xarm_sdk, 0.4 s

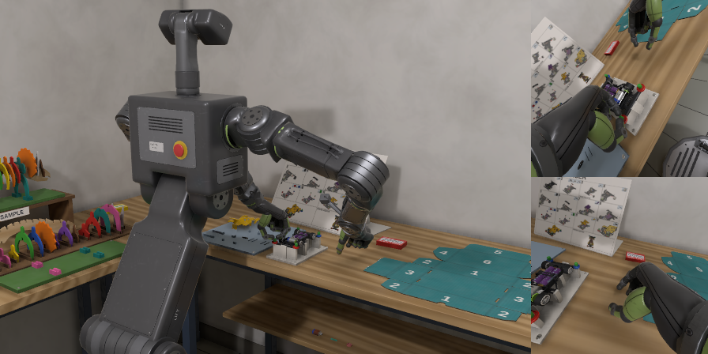R 339 -308 48, 20 48 -86, 98 -13 16, 17, tips 15 24 124, 15 70 125, 7 44 74, -10 40 66, -21 39 60. L 277 -103 45, 2 -1 -100, -85 53 -2, 0, tips 18 -36 105, 19 -55 107, 6 -44 66, -10 -41 58, -21 -40 53. Base. Camera -1182 -1092 664, 80 56 -23, 57 -82 0
right.set_servo_cartesian([338.8, -308.3, 48.1, 169.6, -29.6, 87.5])
right.set_gripper_position(153)
right.move_thumb(15.4, 24.3, 124.2)
right.move_index(15.2, 69.5, 125.2)
right.move_middle(6.6, 43.6, 74.0)
right.move_ring(-9.7, 39.7, 66.4)
right.move_little(-21.4, 39.3, 59.6)
left.set_servo_cartesian([276.7, -102.8, 45.4, -178.7, -0.1, -121.9])
left.set_gripper_position(0)
left.move_thumb(17.6, -36.1, 105.1)
left.move_index(19.1, -55.0, 107.1)
left.move_middle(6.2, -43.6, 65.7)
left.move_ring(-9.8, -40.6, 58.0)
left.move_little(-21.4, -40.1, 52.6)
base.move(0.0, 0.0, 0.0)

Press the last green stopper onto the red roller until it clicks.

right.set_servo_cartesian([339.9, -308.8, 47.6, 169.8, -29.6, 87.4])
right.move_thumb(15.1, 23.8, 124.2)
right.move_index(15.1, 69.6, 125.3)
right.move_middle(6.5, 42.8, 73.3)
right.move_little(-21.4, 39.3, 58.9)
left.set_servo_cartesian([275.3, -100.7, 38.9, -179.9, 0.3, -121.8])
left.move_thumb(20.7, -57.4, 92.3)
left.move_index(23.1, -35.2, 93.0)
left.move_middle(6.2, -44.6, 62.7)
left.move_ring(-9.8, -41.8, 56.5)
left.move_little(-21.2, -40.7, 51.7)
base.move(0.1, -0.1, 0.0)
